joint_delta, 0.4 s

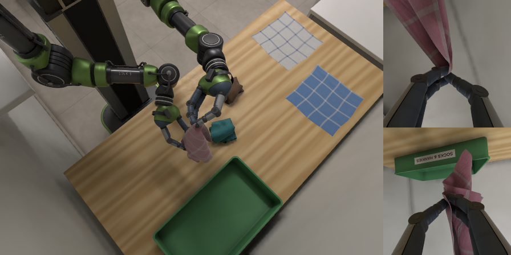R joints -50 -1 83 -73 -99 -2, 511 -42 991, 93 -16 -34, 17 99 0, 0, tips 0 -5 147, 12 6 149, -12 6 148. L joints -9 -10 112 99 -22 151, 533 -13 1200, 38 -92 -7, 83 31 47, 0, tips 0 3 143, 12 -2 147, -12 -2 146. Torso joints 784. Base. Camera 675 -167 1750, -24 23 -94, 68 74 1

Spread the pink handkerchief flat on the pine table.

Rt500528482i500476487m500479489 L500500500501500500500t500480488i500520489m500518489 B500500500
